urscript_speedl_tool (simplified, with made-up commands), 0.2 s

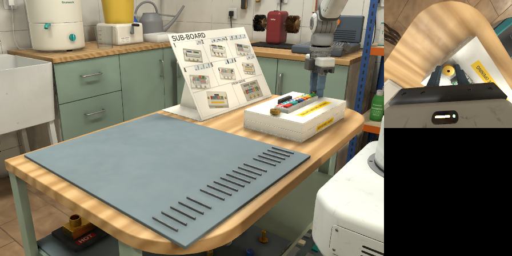R 415 298 1184, 0 100 0, 18 0 -98, 35. Base. Camera 373, 0 34 94, 100 1 0

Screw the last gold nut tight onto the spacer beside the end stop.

speedl(in_tool([-0.001, -0.001, 0.002, -0.02, -0.03, -1.96]), a=5)
rq_move(174)
set_base([0.000, 0.000, 0.00])
